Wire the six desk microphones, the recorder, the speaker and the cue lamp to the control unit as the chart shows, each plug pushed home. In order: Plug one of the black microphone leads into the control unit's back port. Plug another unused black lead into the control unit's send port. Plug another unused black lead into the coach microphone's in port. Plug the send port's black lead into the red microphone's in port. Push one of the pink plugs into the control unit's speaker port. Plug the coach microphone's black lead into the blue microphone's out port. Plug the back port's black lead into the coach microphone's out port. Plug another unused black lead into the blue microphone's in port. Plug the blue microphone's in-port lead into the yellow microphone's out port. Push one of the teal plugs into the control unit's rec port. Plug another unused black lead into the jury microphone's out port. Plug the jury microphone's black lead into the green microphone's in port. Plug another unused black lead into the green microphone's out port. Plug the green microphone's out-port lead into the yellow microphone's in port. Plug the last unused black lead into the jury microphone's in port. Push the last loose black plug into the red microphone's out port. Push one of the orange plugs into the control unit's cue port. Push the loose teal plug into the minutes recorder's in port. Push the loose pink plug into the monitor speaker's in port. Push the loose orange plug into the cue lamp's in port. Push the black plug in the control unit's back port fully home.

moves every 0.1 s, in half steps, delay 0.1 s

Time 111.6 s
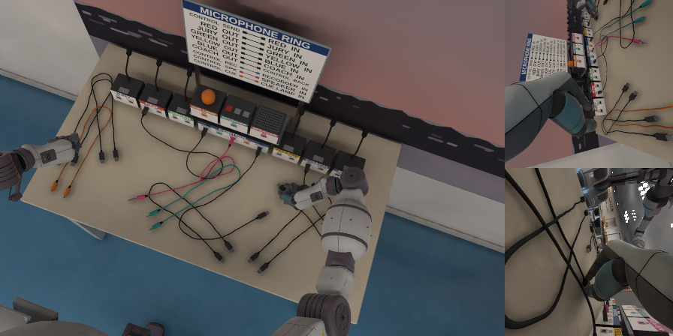C570 R554864361444569546425482436002t517542654i524573655m508554592e567802256 L378815383487571570402500482012t521465654i523419655m508446593e276733278

Rm500500496
Rt506519494i503482494m500500496
Rm500500496
Rm500500496
hold
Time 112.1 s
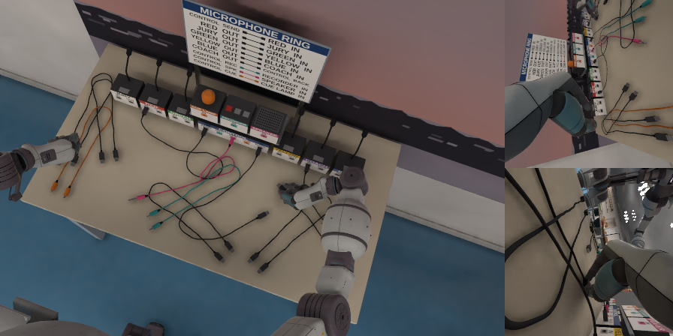C570 R553864361444569546425482436001t517542653i524572655m508555585e567802256 L378815383487571570402500482012t521465654i523419655m508446593e276733278

R499498498m500500496
R501488497500502500500
R508470499500508500500t505516495i502485495m500500496
R521456499500514500500t504511497i501490497m500501497
R538448494500522500500t504509498i501492498
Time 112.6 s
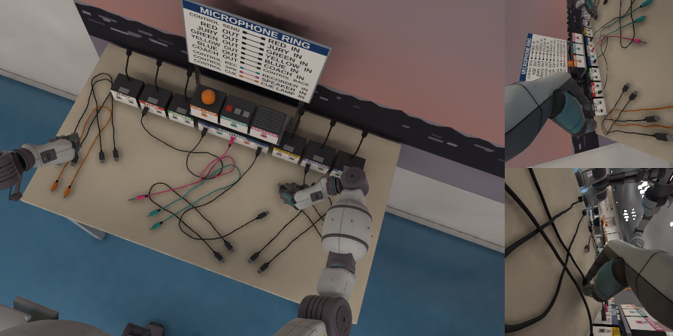C570 R554860361446570548423482439001t518542653i524572655m508555580e570802252 L378815384487571570402500482012t521465654i523419655m508446593e276733278

R557450492500530500500t504510497i502491497
R567462490501536502500t503512497i502488496
R569476490501538502500t503514496i502487495
R565492487501540502500t503516495i502485495e525504429
R564498487501540502500t504518495i503484495
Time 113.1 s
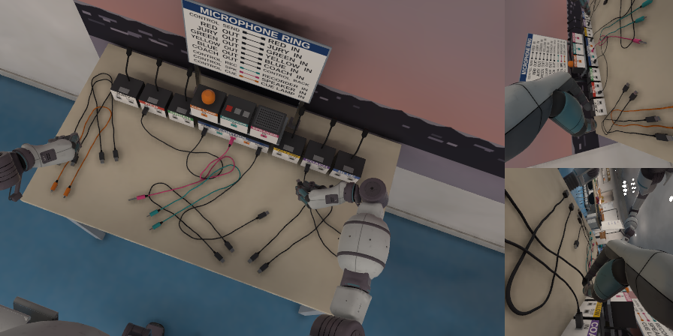C570 R570850359462570560409482464002t519542653i524572655m508556578e577802236 L378815383488571570402500482012t521465654i523419655m508446593e276733278

R564504487503540501500t504519494i503482494
R562504488502540499500
R564506487502542499500
R562504488503542501500
R562506488501540502500
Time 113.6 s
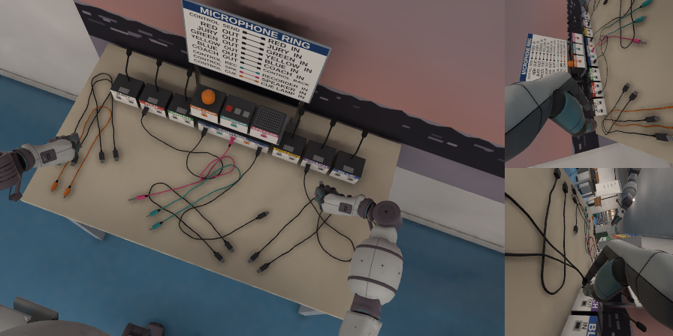C570 R587851357486570570402482499001t518542653i525572655m508556578e580804220 L378815384488571570402500482012t521465654i523419655m508446593e276733278

R560506491500538500500e507500449
R558510496502536499500
R551516500502530499500
R540522511502522499500
R530524519499514498500
